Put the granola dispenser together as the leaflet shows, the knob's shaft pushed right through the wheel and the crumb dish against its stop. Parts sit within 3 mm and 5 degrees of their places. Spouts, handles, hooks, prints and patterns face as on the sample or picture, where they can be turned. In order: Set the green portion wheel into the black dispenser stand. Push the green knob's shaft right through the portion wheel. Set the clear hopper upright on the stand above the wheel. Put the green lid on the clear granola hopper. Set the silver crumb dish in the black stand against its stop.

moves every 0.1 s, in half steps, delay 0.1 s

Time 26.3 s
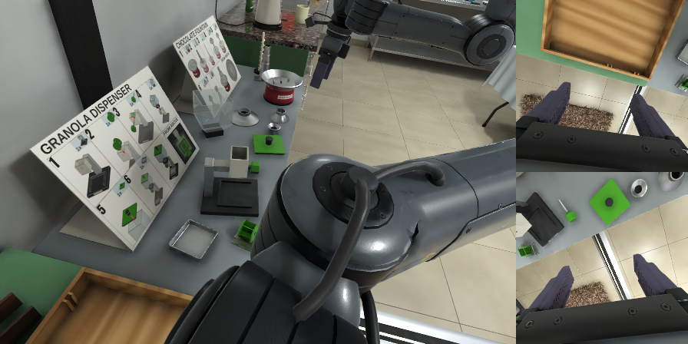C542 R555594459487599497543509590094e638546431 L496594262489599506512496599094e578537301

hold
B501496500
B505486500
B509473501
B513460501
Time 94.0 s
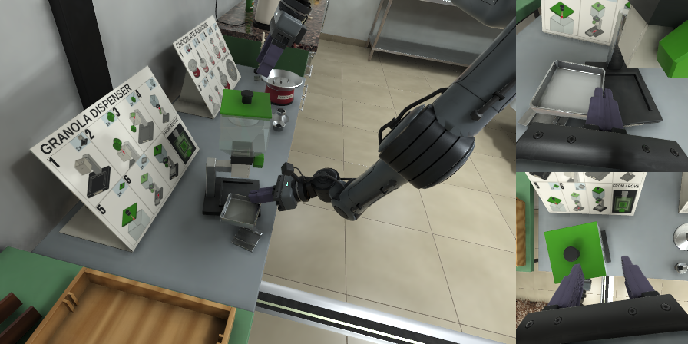C542 R508573421465594499499500600060e550485488 L514655396414549516518500598002e566563337

L571500570500482500500
L570500572500482500500
L568502571500482500500
L561504564499484502500
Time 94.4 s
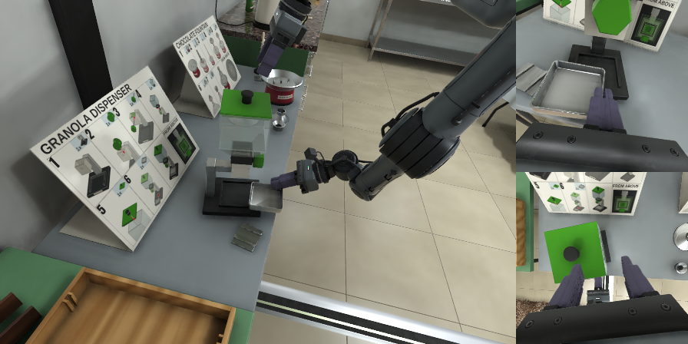C542 R508573421465594499499500600060e550485488 L530655411413549504505499600002e576571354

L539510547499488502500
L512516529500492500500
L488522511
L477524502
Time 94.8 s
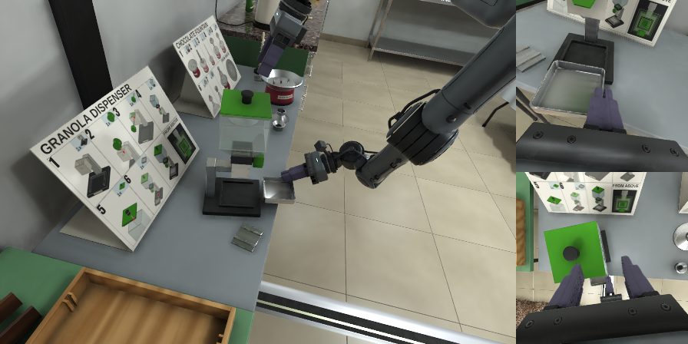C542 R508573421465594499499500600060e550485488 L534658419413548498498500600002e584574365

L484514499
L494504498
hold
hold
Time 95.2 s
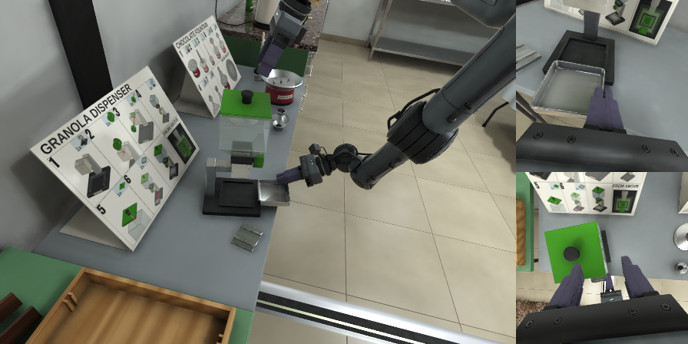C542 R508573421465593499499500600060e550485488 L531660418413549499498500600002e584574365

L491502499499498502500
L482504498
L478504500
L475502498499500502500
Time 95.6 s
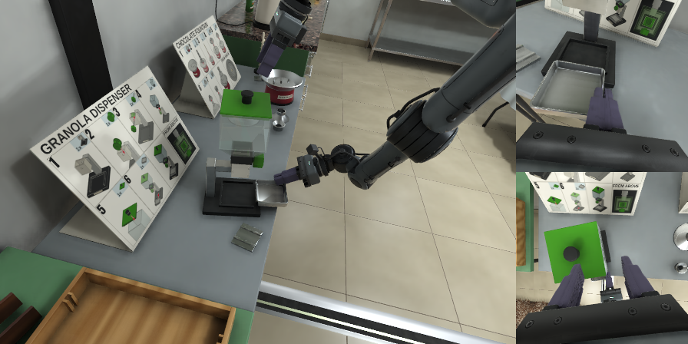C542 R508573421465594499499500600060e550485488 L528661418412548498497500600002e584573366

L472500499
L471500500
L462500499
L456500498
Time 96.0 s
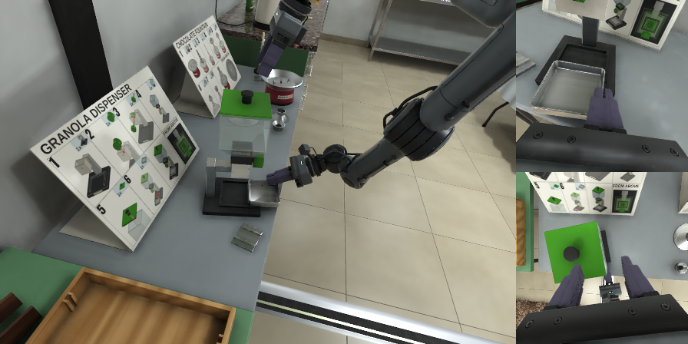C542 R508573421465594499499500600060e550485488 L521661418412547497497500600002e582573367

L452500497
L452500497
L453500498
L460500500
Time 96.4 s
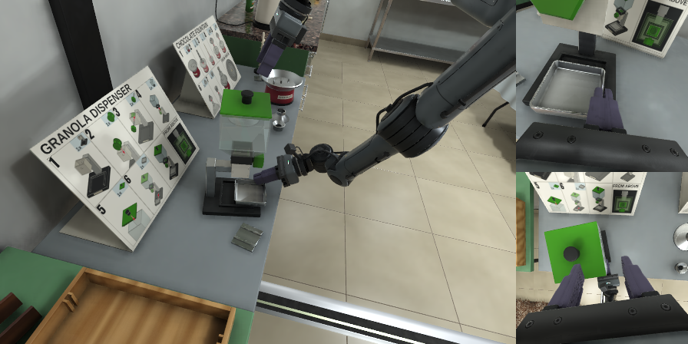C542 R508573421465593499499500600060e550485488 L511662418412547497497500600002e578571367

L468500501
L476500501
L479500499
L484500499
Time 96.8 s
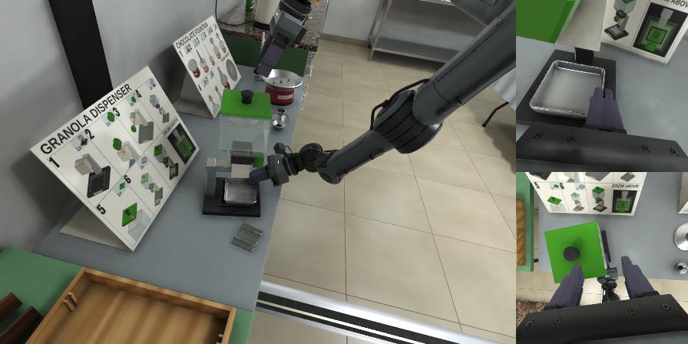C542 R508573421465593499499500600060e550485488 L505662418412548498497500600002e576570369

L491500499
L497500501
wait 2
L497500501500500500514
hold
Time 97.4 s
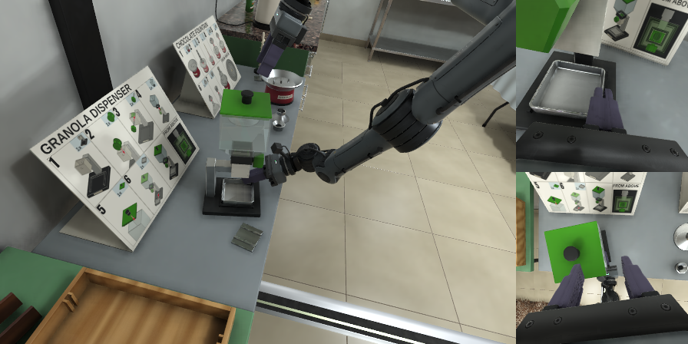C542 R508573421465594499499500600060e550485488 L504662418412548498497500600002e576570369

hold
hold
hold
hold
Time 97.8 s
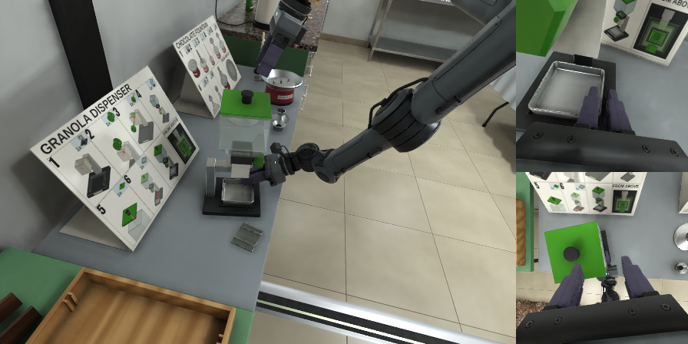C542 R508573421465594499499500600060e550485488 L503662418412548498497500600016e576570369

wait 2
L514488500
L531474501
L543460500e481494464
L551450502e479492467
